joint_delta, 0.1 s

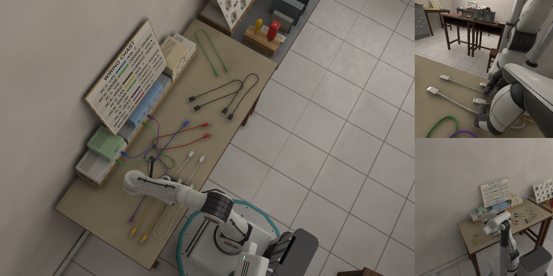R joints -8 13 114 -56 116 161, 399 -73 12, 2 -45 -89, -100 -6 0, 13, tips 24 42 155, 25 90 156, 9 61 105, -14 57 94, -30 56 85. Torso joints 375. Base. Camera 139 310 1973, 13 -31 -94, -85 -52 6

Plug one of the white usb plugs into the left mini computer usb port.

R503508508511475516500t501500500i500500500m500500500r500500500l500500500 B500500500
